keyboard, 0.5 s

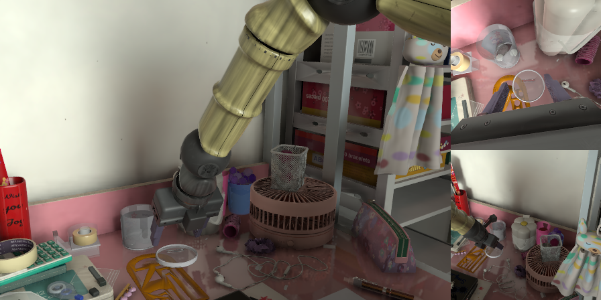R -85 343 714, -26 84 48, 88 0 47, 73. Camera 394, 0 24 97, 100 -2 0

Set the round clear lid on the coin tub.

> d2 f3 s2 z24
